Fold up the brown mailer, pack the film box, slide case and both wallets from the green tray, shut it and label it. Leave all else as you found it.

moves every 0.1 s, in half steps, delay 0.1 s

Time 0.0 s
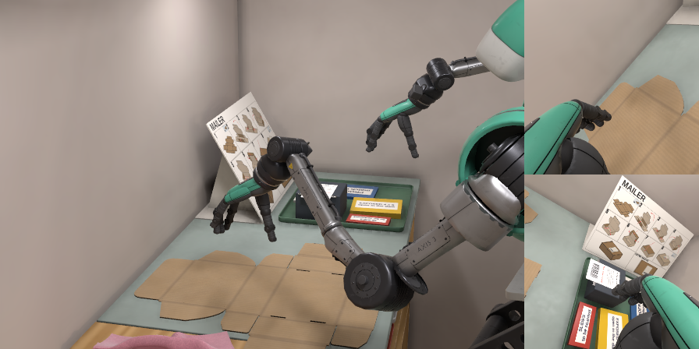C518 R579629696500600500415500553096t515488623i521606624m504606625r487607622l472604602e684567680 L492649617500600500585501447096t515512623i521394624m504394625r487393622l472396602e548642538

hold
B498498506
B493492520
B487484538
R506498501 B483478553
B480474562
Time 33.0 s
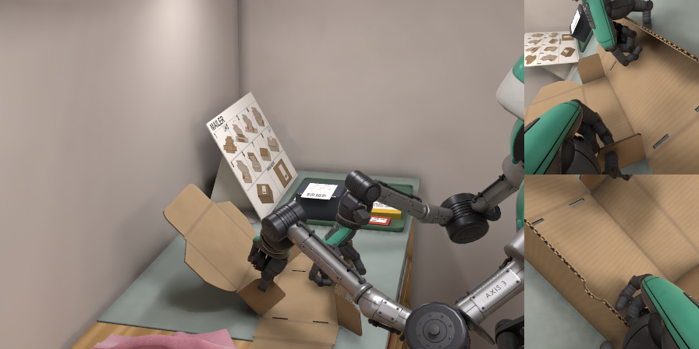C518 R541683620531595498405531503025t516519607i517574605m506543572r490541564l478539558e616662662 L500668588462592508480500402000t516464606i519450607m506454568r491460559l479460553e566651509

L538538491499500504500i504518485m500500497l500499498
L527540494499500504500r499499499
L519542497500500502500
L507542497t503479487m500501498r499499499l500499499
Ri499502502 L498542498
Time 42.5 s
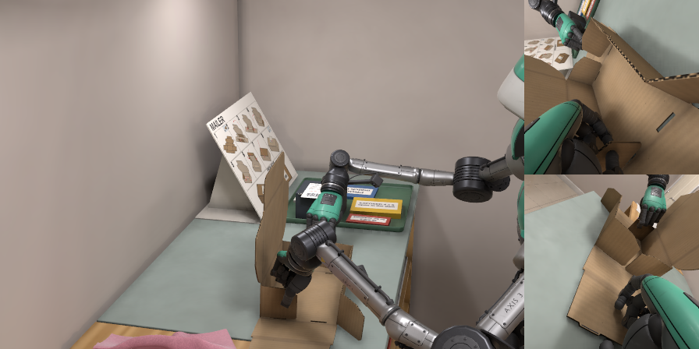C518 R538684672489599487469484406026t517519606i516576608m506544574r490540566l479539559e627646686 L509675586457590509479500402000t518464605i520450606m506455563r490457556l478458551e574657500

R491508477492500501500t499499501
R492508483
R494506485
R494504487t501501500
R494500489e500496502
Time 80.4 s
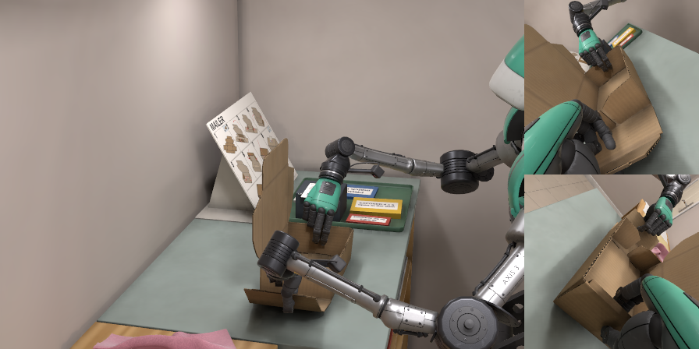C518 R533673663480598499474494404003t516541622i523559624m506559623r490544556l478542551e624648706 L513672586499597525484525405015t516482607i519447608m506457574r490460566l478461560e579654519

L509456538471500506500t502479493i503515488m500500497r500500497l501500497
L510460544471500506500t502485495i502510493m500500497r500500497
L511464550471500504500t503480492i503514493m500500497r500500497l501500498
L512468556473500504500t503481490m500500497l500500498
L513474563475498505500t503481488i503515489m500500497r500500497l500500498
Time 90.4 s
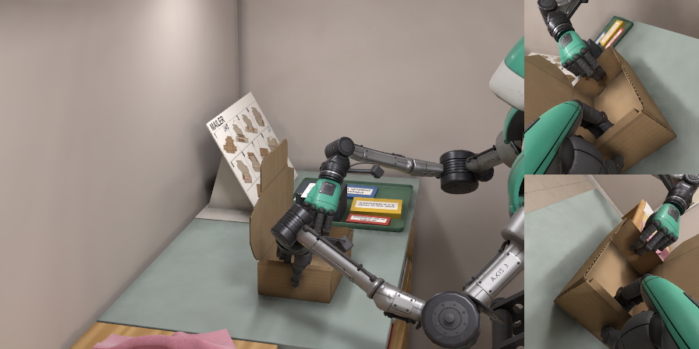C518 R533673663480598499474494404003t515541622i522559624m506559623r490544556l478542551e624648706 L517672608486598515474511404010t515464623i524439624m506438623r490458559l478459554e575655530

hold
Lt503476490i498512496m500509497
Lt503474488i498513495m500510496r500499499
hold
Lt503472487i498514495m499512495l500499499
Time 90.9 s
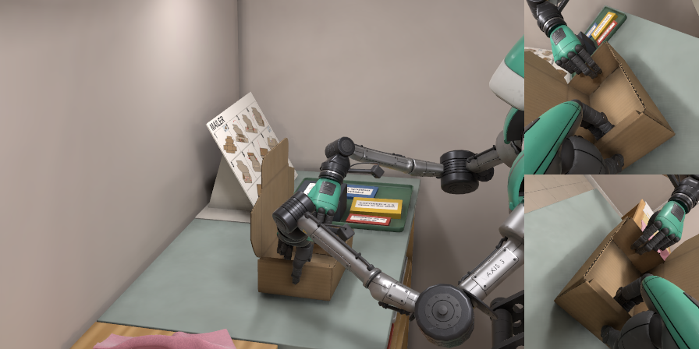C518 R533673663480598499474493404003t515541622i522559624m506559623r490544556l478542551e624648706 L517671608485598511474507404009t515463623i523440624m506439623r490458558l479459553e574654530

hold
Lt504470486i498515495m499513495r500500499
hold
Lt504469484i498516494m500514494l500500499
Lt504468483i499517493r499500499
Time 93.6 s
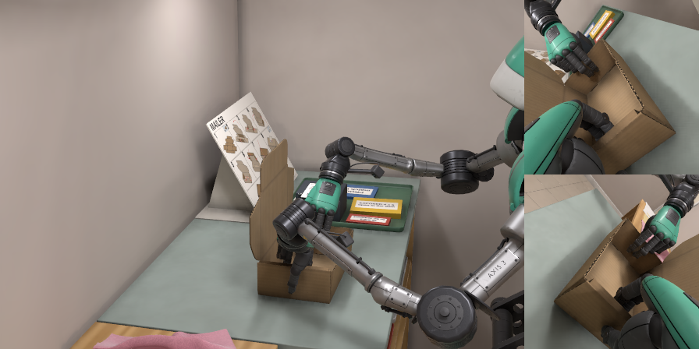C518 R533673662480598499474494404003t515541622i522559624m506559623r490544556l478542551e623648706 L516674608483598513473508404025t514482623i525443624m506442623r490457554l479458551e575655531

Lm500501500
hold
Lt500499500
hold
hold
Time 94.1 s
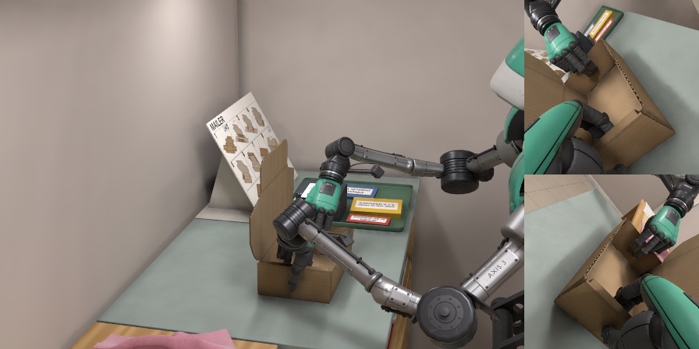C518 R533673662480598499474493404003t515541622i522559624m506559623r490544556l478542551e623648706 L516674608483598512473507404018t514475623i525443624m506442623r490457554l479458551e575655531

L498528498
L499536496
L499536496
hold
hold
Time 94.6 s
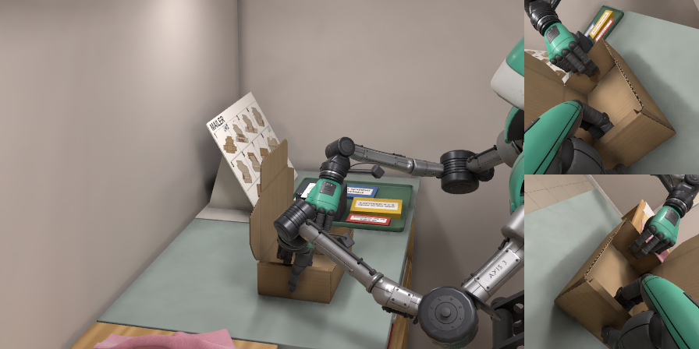C518 R533673662480598499474493404003t515541622i522559624m506559623r490544556l478542551e623648706 L516675609482598513473508404018t514475623i525443624m506442623r490457554l479458551e575655530

L499506496t501503501i500486501m501486502r500503514l501502508
L499484496t501507501i500481501m501482502r500503516
L498480500i499484501r499502515
Lr499500508l500500502
Li498497500r500500501
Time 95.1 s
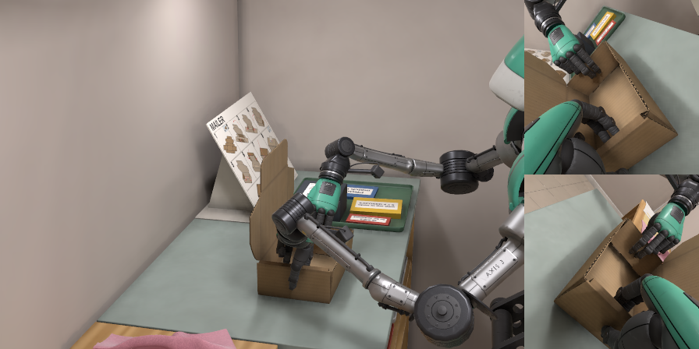C518 R533673662480598499475494403003t515541622i522559624m506559623r490544556l478542551e624648706 L516672608485598512473507404042t515481624i524424625m507425625r490460570l479461559e574654531

L496498499498500498500r500500498
L496478499491500495500
L494456499481500489500i500501500r500500498
L492450497477502489500i501502500m499500500r500500498
L491460495479504489500
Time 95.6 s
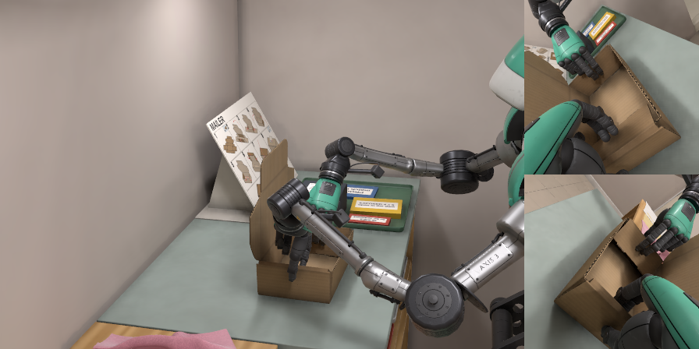C518 R533673662480598499475494403003t515541622i522559624m506559623r490544556l478542551e624648706 L516666608489599503473500404044t515482624i523423625m507424625r490460568l479461559e570651533

L489466494481504489500
L489470494483504490500r500499499
L490480486489502494500
L491496480494502497500
L491508480
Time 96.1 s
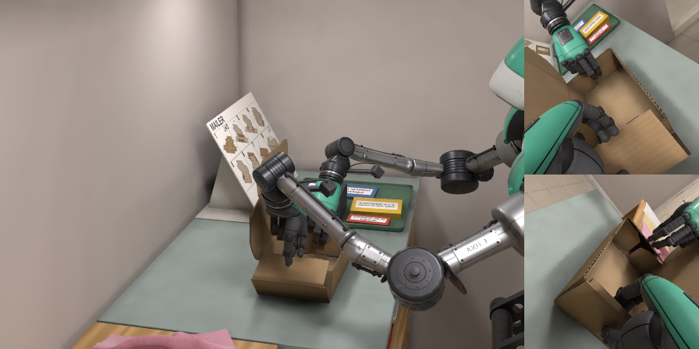C518 R533673662480598499475494403003t515541622i522559624m506559623r490544556l478542551e624648706 L514658604497599490470490405043t515482624i524424625m506424625r490460566l479461559e563641539

L494516489
L497526495
L498532500m501500500
L498532500m501500501
L496536497m501499501
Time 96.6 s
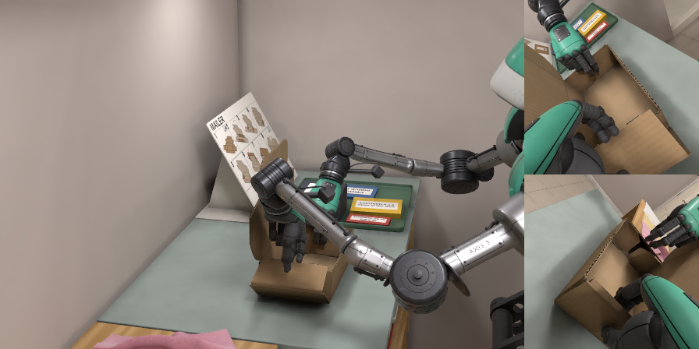C518 R533673662480598499474494404003t515541622i522559624m506559623r490544556l478542551e623648706 L514661603496600492469491405042t515482624i524425625m506426624r490460566l479461559e564642538

L497538495m501498502
L497540493i499499501m501497502
L495540493i499498502m501496502
Lm501495503
hold
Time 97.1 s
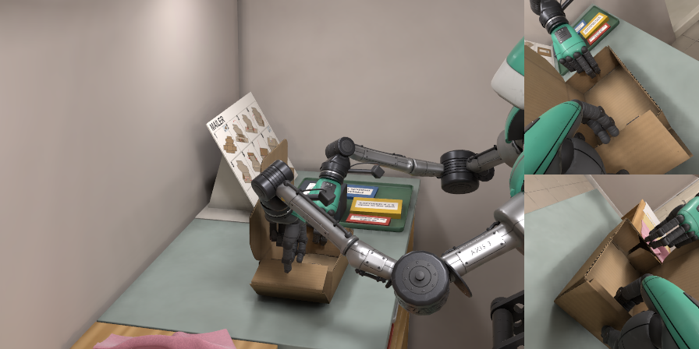C518 R533673662480598499474493404003t515541622i522559624m506559623r490544556l478542551e623648706 L514661604496600494469493405041t515482624i524425624m506427624r490460566l479461559e564643538

Lm500494503
L495534491i499498502
L492502483
L489470476494498499500m501494503
L491460477508498501500
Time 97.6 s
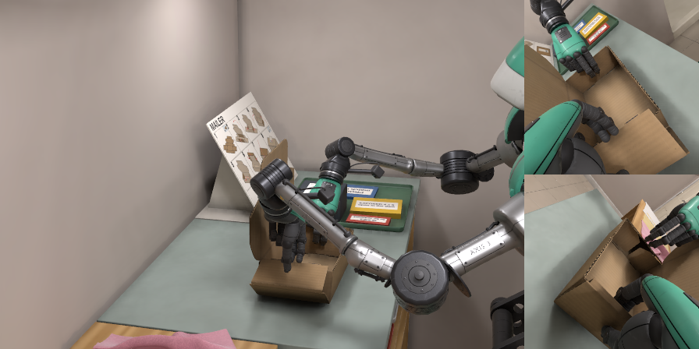C518 R533673662480598499475493404003t515541622i522559624m506559623r490544556l478542551e623648706 L513660602497600492469492405045t515482624i523422627m506423627r490460566l479461559e564642537

Rt505529484 L497464479524496501500i500502500m500500499
L501484480532496501500i501501499m500503498
L499488480535496499500i501501499m500504498
L499488482535496499500
L499488482535496499500
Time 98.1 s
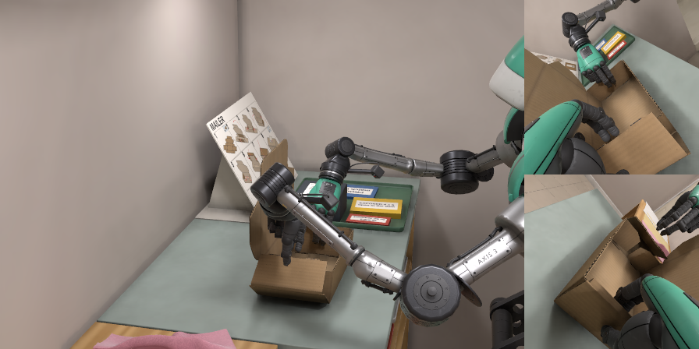C518 R533673662480598499475494403003t516541622i522559624m506559623r490544556l478542551e624648706 L513653597497599515472514405044t515482624i524424626m507424626r490460566l479461559e567645531

L501490482535496499500
L500492484535496499500
L497496490522496499500
hold
hold
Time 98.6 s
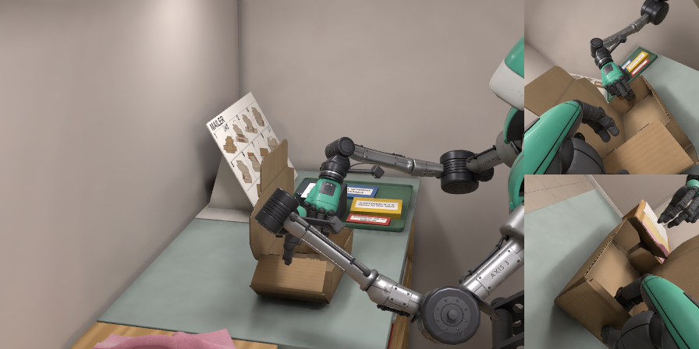C518 R533673662480598499475494403003t516541621i522559624m506559623r490544556l478542551e624648706 L513650594496592540476538411043t515482624i524424626m507424625r490460566l479461559e574652526

hold
hold
L496526497510500497500
L495550493521502493500
L493568491525502492500
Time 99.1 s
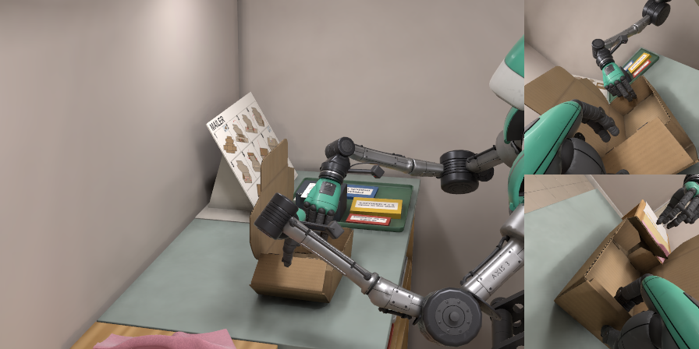C518 R533673662480598499475494403003t516541621i522559624m506559623r490544556l478542551e624648706 L513652594497590544476542412043t515482624i524424626m507424625r490460566l479461559e574652526

L493564493527500492500
L496560499529500492500
Rt503528484 L499550506532500490500
L504528517523500493500
L508506529511500495500
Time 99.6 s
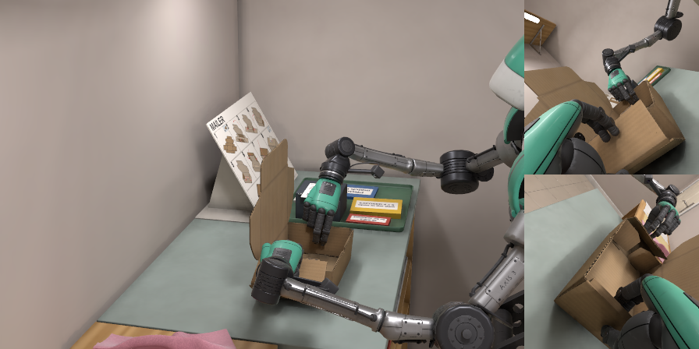C518 R533673662480598499475494403003t516541621i522559624m506559623r490544556l478542551e624648706 L513666594504576565480564426043t515482624i524424626m507424625r490460566l479461559e581660529

L512492540496500499500
L514492546486502502500
L515498549479504503500
L512504546478502501500t501500501
L508506531484502500500
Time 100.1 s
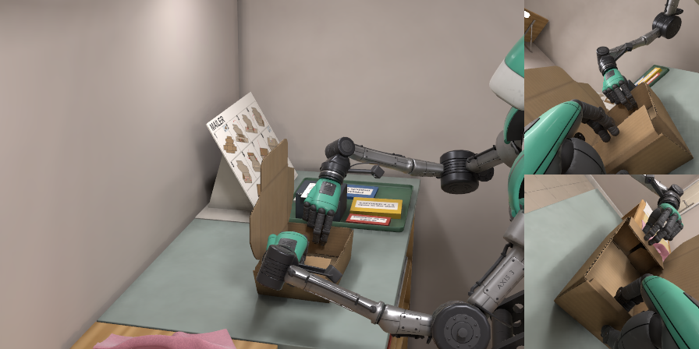C518 R533673662480598499475494403003t516541621i522559624m506559623r490544556l478542551e624648706 L516665606504582557478557421044t515483624i524424626m507424625r490460566l479461559e581661533

Lt501499501
L500502502500500500500t500498500
hold
Lt500497500
hold
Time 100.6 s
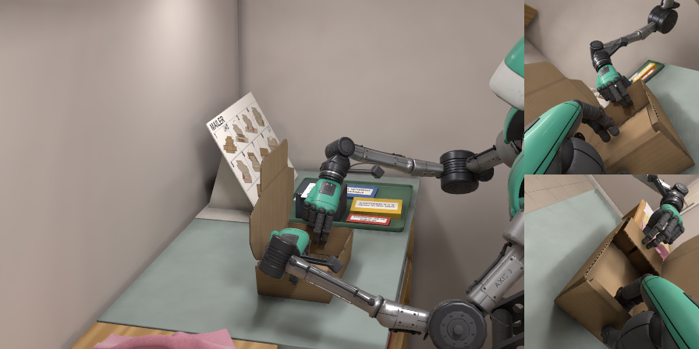C518 R533673662480598499475494403003t516541621i522559624m506559623r490544556l478542551e624648706 L517666607504583555478554419044t515483625i524424626m507424625r490460566l479461559e580661533

hold
L497502504t501498499
L499502504t501498499
L499502504
hold
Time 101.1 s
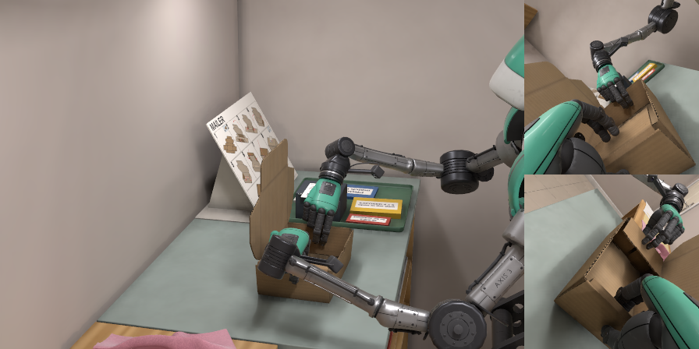C518 R533673662480598499475494403003t516541621i522559624m506559623r490544556l478542551e624648706 L517666607504583555478555419043t515482624i524424626m507424625r490460566l479461559e580661534

hold
L497504510496500501500t501500500i500506500m500505500
L498506516493500503500t500501500
L498508514491498505500i500506500m500505500
L497508504491498505500i500501500m500505500
L496508497491498505500m500505500
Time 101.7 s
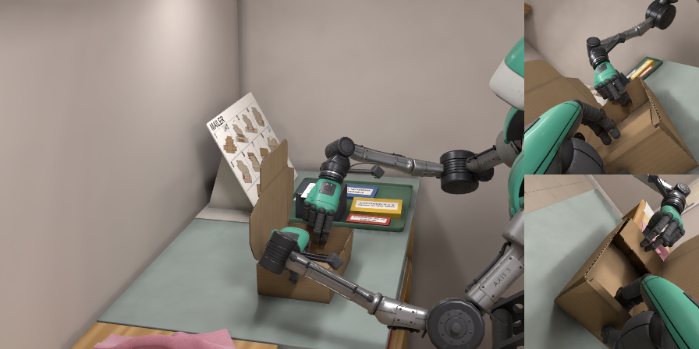C518 R533673662480598499475494403003t515541621i522559624m506559623r490544556l478542551e624648706 L517666609502585552477551417040t515484624i524429626m507429625r490460566l479461559e580661534

L496508497491500505500m500505500
L496508497491500505500t500491499i499506499m499503499r500500499
L496508497492498503500r500500498l500500499
L497508495492498503500t500493499l500500498
Rt503527485 L497508495491498505500r500500498
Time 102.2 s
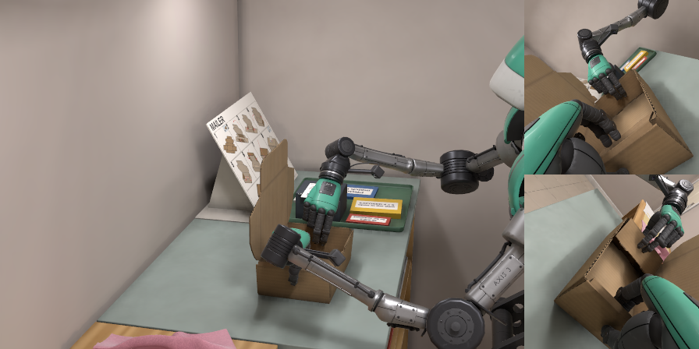C518 R533673662480598499475494403003t515541621i522559624m506559623r490544556l478542551e624648706 L516668608498589545476544413033t515480624i524432625m506432626r490460566l479460559e579660533

L497508495491498505500t501498500m500504498
L497510495491498505500i500505499m500505498
L497510495489500505500t500499500r500500499
L497510495489500505500t500498500i500504499m500504499
L496512497489498505500
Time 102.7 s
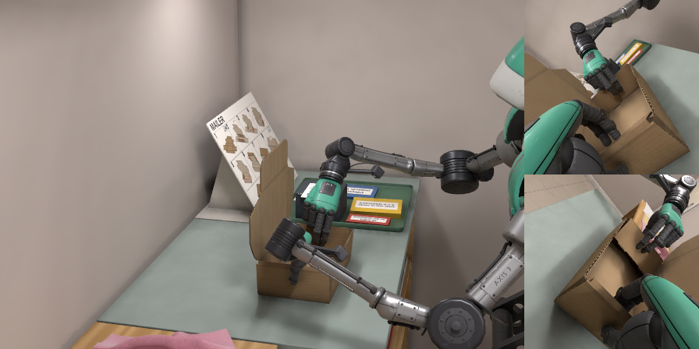C518 R533673662480598499475494403003t515541621i522559624m506559623r490544556l478542551e623648706 L516668608494592540475537411032t515477624i524431626m506431625r490460564l479461557e579660532

L496514497490498503500
L496526497
L497532495
L498524498t500497500i499507499m500506499
Lt500496499m500505499l500500499
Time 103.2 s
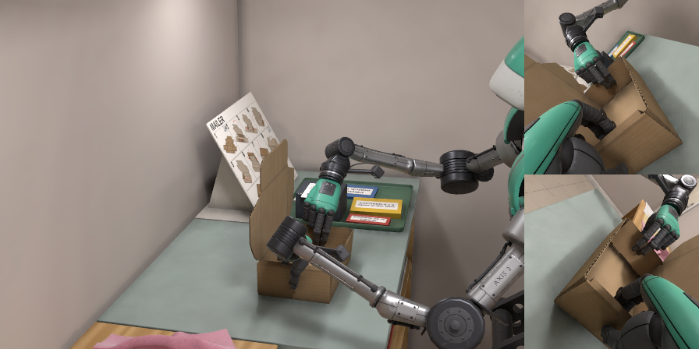C518 R533673662480598499475494403003t515541621i522559624m506559623r490544556l478542551e624648706 L516672607492594534475531408028t515475624i524433625m506433625r490460563l479461557e579660531

Lt500495499i499506499m500506499r500499499
Lt500494499i500505499m500506499
L498504498500500500500t500494499i500505499m500506499
Lt500494499i500506499m500506499r500500499l501500499
Lt501493498i499506499m500506498
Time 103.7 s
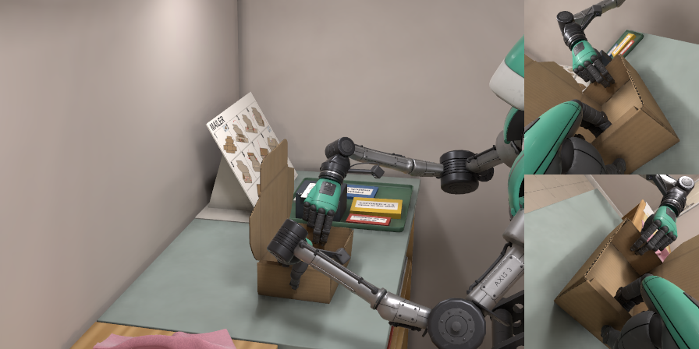C518 R533673662480598499475494403003t515541621i522559624m506559623r490544556l478542551e624648706 L516673608491594534475531408014t516468623i523440624m506439624r490459562l478460556e580660531

L498504500t501492498i499506499m499507498r500500499
R498500500500500500500 L498500500t501491498i499505499m499507498r500500499
Lt501490497i499505499l500499499
Lt501488497i499506499m500507498r500500499
Lt501487496m500508497
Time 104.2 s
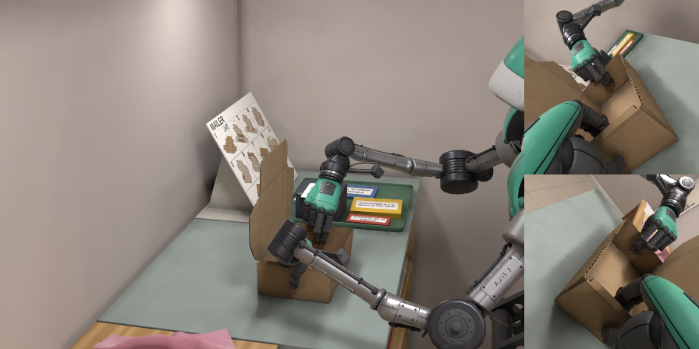C518 R533673662480598499475494403003t516541621i522559624m506559623r490544556l478542551e623648706 L516673607491594534475531408006t516465622i523445624m506444624r490459561l479460555e580660531

Lt501485495i499507498m500509497r500500499
R502504500 L500504502t502483494i499509497m499510496l500500499
R502512500498502498500 L500518498t502481493m499511495
R504518503499502496500 L503528496t502480493i499510497m499511495r500499499
R504520503 L501532496t502479492i498510496m500512494
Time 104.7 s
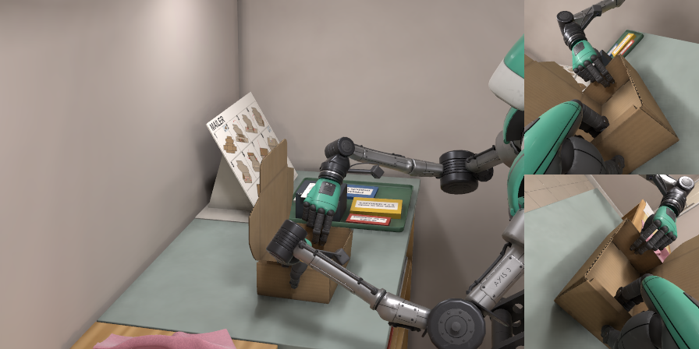C518 R533673662480598499474494404003t515541621i522559624m506559623r490544556l478542551e624648706 L516673607491593534474531409004t515465623i523446625m506445625r490459560l478460554e580660531

R504520503499500496500t502527486m500487493 L500530498496500499500i497512495m500513494
L502516502486500502500t503479491r500500499l500500499
L501502504473500502500t503478491i498514494m498514493
L503492507465500505500
Rt505528484m498488493 L501486506467500507500t504476489m498515492r499500499
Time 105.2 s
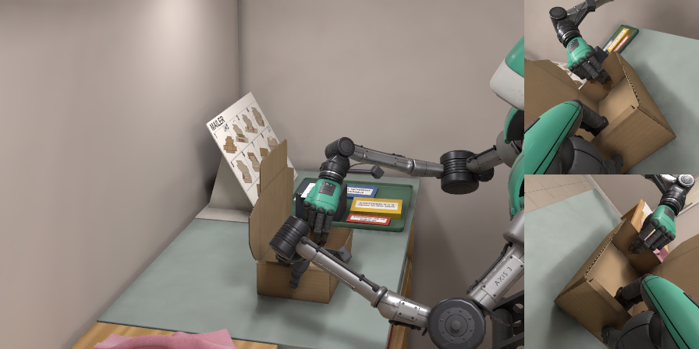C518 R533673662480598498474493404003t515541621i522559624m507559623r490544556l478542551e624648706 L516673607488595527474524406004t515463622i523445625m507444625r490458559l478460553e579659531

L501486504477500505500t504474488
Lt503473487i495514493l500499499
Lt503472487i495515493r500500499
Lt503471486m499515492
Lt504470485i496516492
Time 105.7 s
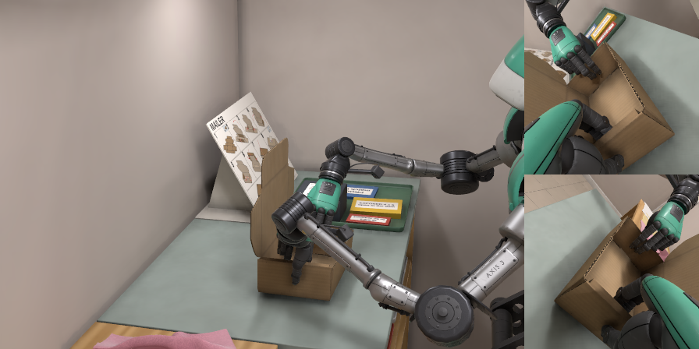C518 R533673663480598498474493404003t515541621i522559624m505559623r490544555l478542551e624648706 L517671607485598512473507404003t515464623i524446625m506445625r490458558l478459552e575655532

hold
Rt504528485 Lt504468484i495517492m499516492r500499499l501500499
Lt504467483m499517491
L496504497t504467482i495518491
L498512502
L497522504
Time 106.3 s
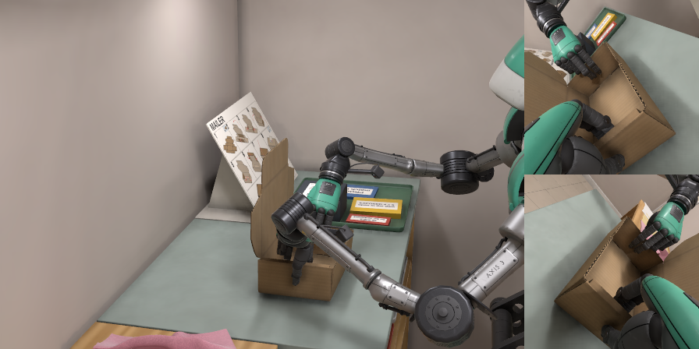C518 R533673662480598498474493404003t515541621i522559624m505559623r490544556l478542551e624648706 L516672607485598512473508404003t517464623i528447625m508446625r490457557l478459551e575655532

L497524504
L498524502500502500500m497514492r500500499
L498528502
L498530502t503466483i492514493m498516491
hold
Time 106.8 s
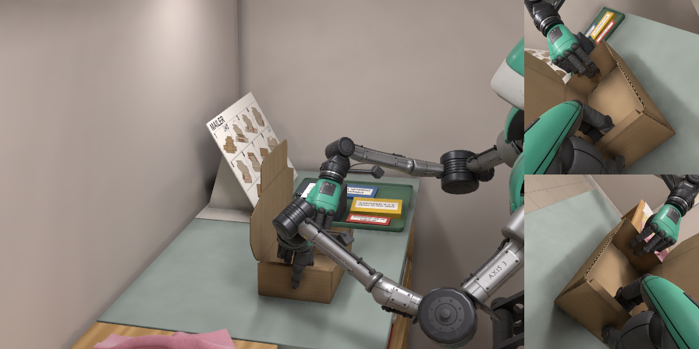C518 R533673662480598498474493404003t515541621i522559624m505559623r490544556l478542551e623648706 L517673608484598513473508404003t516465623i528448624m504447624r490457556l478459551e575656532

hold
Rt503528485 Lt503469486i495512495m499513493
Lt499508500i501500500m499500500l501500500
Lt498520500i501500500
Lt499518500
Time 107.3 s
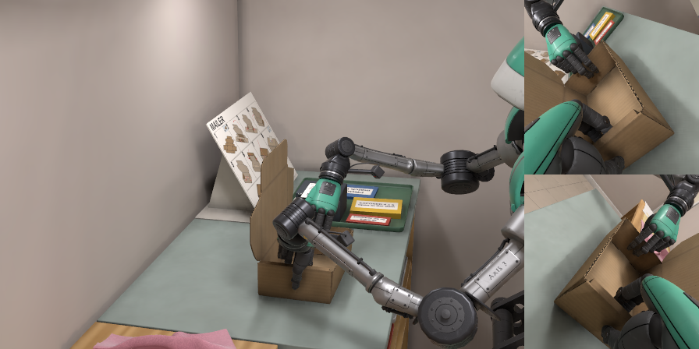C518 R533673662480598498474493404003t515541621i522559624m505559623r490544556l478542551e623648706 L517674608484598512473508404007t515468623i525447624m504447624r490457555l479459551e575656532

Lt499512500
Lt500499500
Lt501493501
Lt501492501
Lt501494500
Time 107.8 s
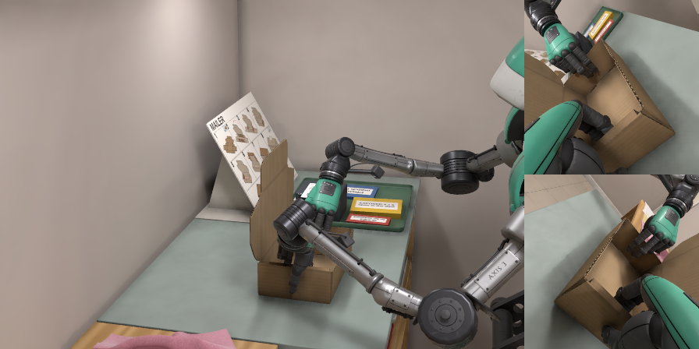C518 R533673662480598498474493404003t515541621i522559624m505559623r490544556l478542551e623648706 L517674608483598513472508404016t515478623i526447624m505447624r490457554l479459551e576656532

hold
hold
L496528497
L496536497
hold
L497536495m501500500
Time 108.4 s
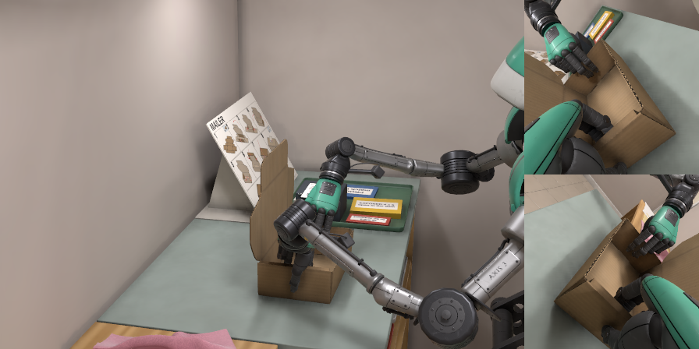C518 R533673662480598498474493404003t515541621i522559624m505559623r490544556l478542551e623648706 L516675608483598513472508404012t515474623i526447624m505447624r490457553l479459551e576657532

Lr500500503
hold
Rt502527486 L497530495t500498501i499492501m500488501r500503512l500502506
L497508495t500503501i499483501m500483501r500503513
L497484495t500509501i500481501m500480501r500502515
L496484499i499485501r500500512
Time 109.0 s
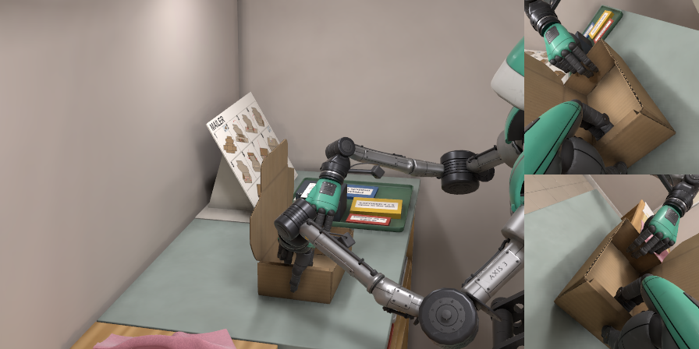C518 R533673662480598498474493404003t515541621i522559624m505559623r490544556l478542551e623648706 L517674608483598512472507404026t515475624i525436625m506433625r490460560l478461556e575656532

Li499492500r499499509l500500502
Lr499499504
L498496502498500498500r500499503
L496478501489500494500i499500500r500499502l501500502
L494456501481500489500r501500500
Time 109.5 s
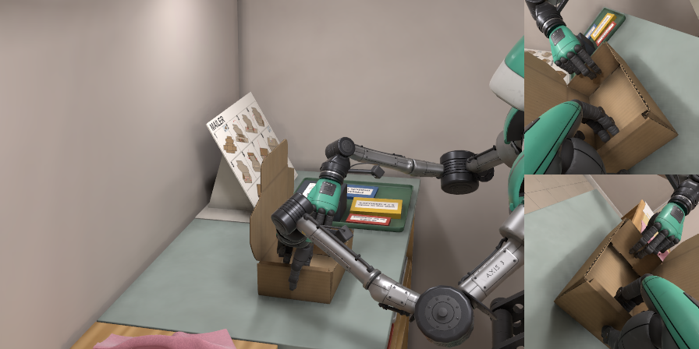C518 R533673662480598498474493404003t515541621i522559624m505559623r490544556l478542551e624648706 L516671608485598512473507404044t515482624i524424625m506424625r490460571l478461558e574655532

L492450497479502489500r500500497
L491460495479504489500
L491466495481504489500
L490470497483504490500r500500498
L490482488489502494500i501501500r500500498
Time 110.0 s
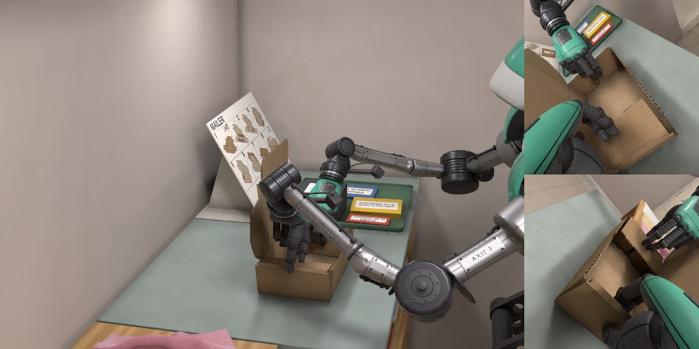C518 R533673662480598498474493404003t515541621i522559624m505559623r490544556l478542551e624648706 L515660606495600494470493405044t515482624i523424625m506424625r490459569l479461560e564644540

L489496480r500500498
L491508480498500500500r500500498
L494516489
L496526497
L498532500
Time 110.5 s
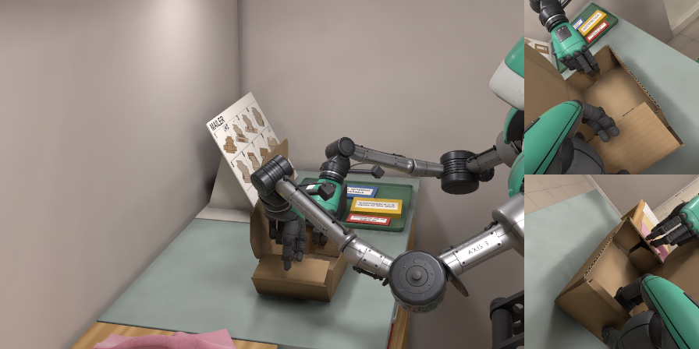C518 R533673662480598498474493404003t515541621i522559624m505559623r490544556l478542551e624648706 L513660602497599490470490405044t515482624i524425625m506424625r490459567l479461560e564642539

Rt501528485i498485494m501488494 L500532500i499499500
L498536500
L496538497i500497501
L495538495i500496502
Rt501527485m499489494 L495538495i500495502
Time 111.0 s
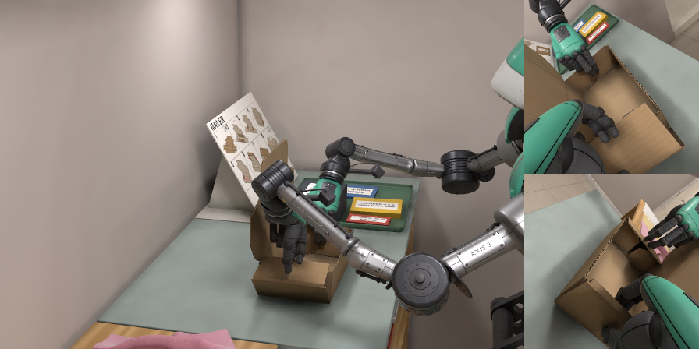C518 R533673662480598498474493404003t514541621i521559624m507559623r490544556l478542551e623648706 L514661603496600493469493405041t515483624i523427624m506426624r490459567l479461560e565644538

Li500494502m501497501
Lm501497502
Li500493503m501496502
Li500493503
L495514491
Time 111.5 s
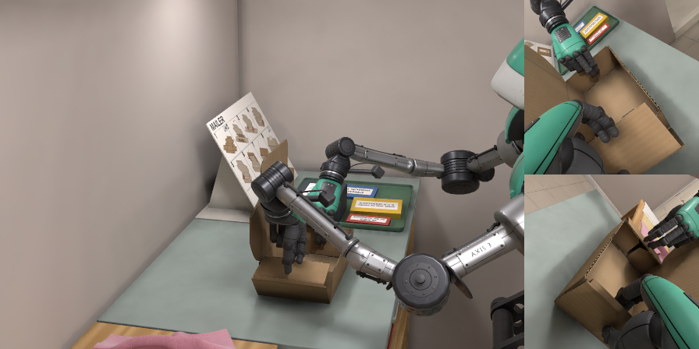C518 R533673662480598498474493404003t514541621i521559624m507559623r490544556l478542551e623648706 L514661603497600494469493405042t515482624i524426624m506425625r490459567l479461560e565644538

L494478485494500499500i500494502
L493464481506498501500e496482473
Rt505528485i500486494m499488494 L495468479522496503500i501501499m500501499e509494455
L500492474532496501500i500504499m499502499e524518449
L500504474538496499500i500504499
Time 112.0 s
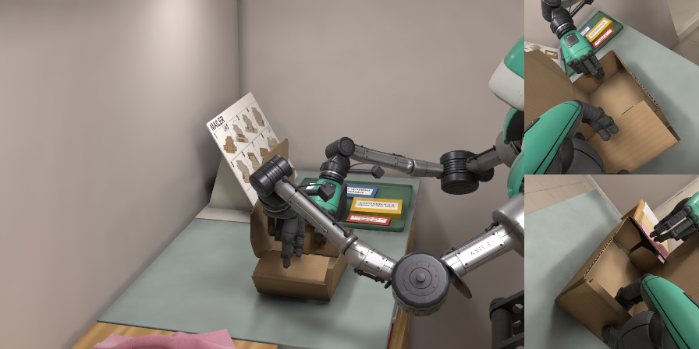C518 R533673662480598498474493404003t515541621i522559624m507559623r490544556l478542551e624648706 L513656599497600502471501404046t515482624i524421626m507423626r490459567l479461560e566643531

L498504473538494499500
L495504475538494499500
L497508477539496497500
L497516479539498495500
L496528483537498493500
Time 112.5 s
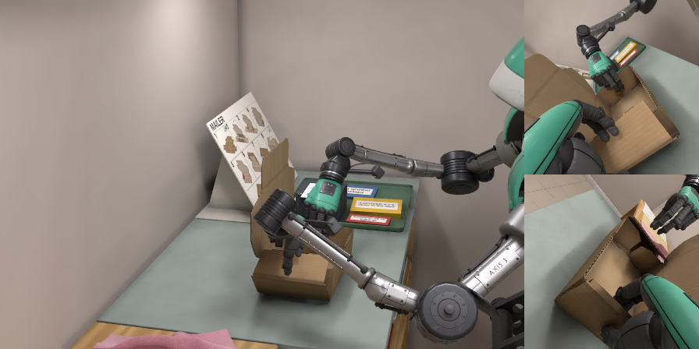C518 R533673662480598498474493404003t515541621i523559624m507559623r490544556l478542551e624648706 L513656594496594533474531408044t515482624i524424626m506424625r490459567l479461560e574651525

L495540491536498491500
L496546499538498489500
L497548506538500489500
L502536514529500492500
L506516527515500494500
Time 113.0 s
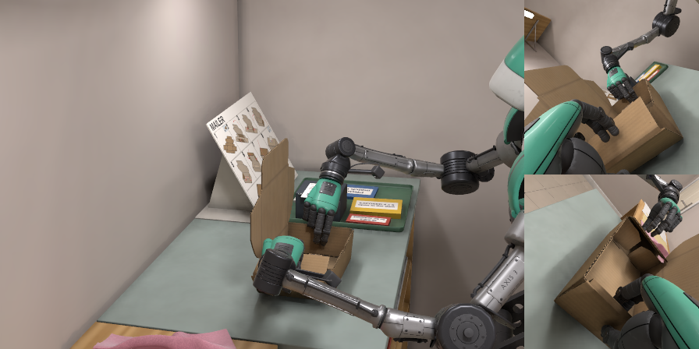C518 R533673662480598498474493404003t515541621i523559624m507559623r490544556l478542551e624648706 L513664593502578562479561424044t515482624i524424626m506424625r490459567l479461560e581660526

L511498538500500498500
L514492544488502500500
L516494547482504501500
L513502550477504503500
L508506540482502501500
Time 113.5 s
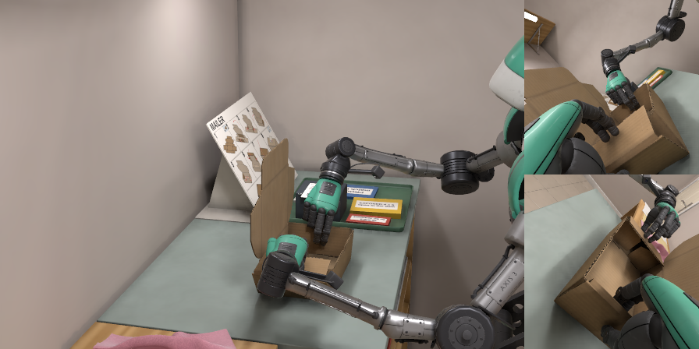C518 R533673662480598498474493404003t515541621i523559624m507559623r490544556l478542551e624648706 L516665602504578562479562424044t515483624i524424626m506424625r490459567l479461560e582661530

Lt500499500
hold
L500502502500500500500t500498500
hold
hold
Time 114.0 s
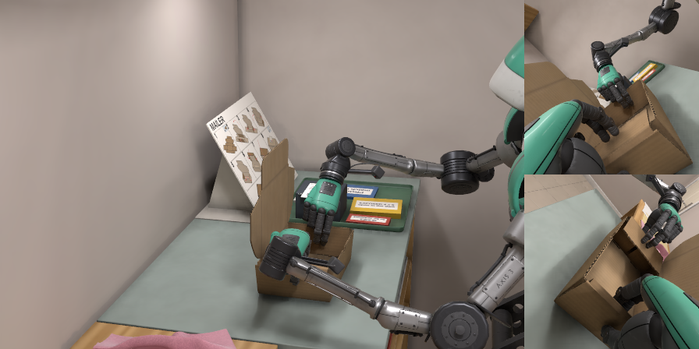C518 R533673662480598498474493404003t515541621i523559624m507559623r490544556l478542551e624648706 L517666606504583555478555419045t515483624i524424626m506424625r490459567l479461560e580661531

L497506510496500501500t500499500i500503500m500502500
L495508518493500503500t501500500i500506500m500505500
L496508514491498505500
L497508506491498505500i500500499m500505500
L498508500491498505500t499500500m500505500
